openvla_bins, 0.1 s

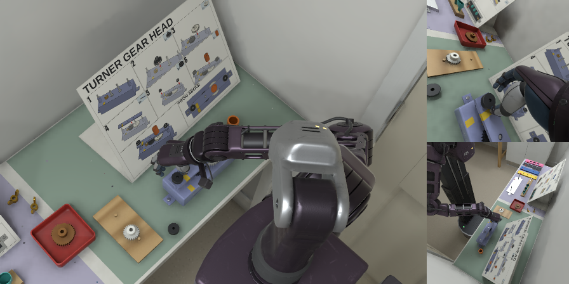R -99 72 1350, -8 47 88, -97 -23 4, 33, tips 4 14 104, 19 59 105, 5 60 105, -9 34 56, -18 33 50. Base. Camera 1323, 8 -47 -88

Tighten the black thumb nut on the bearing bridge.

133 134 125 128 128 128 91 128 128 128 128 128 128 128 128 128 128 128 128 128 128 128 128 128 128
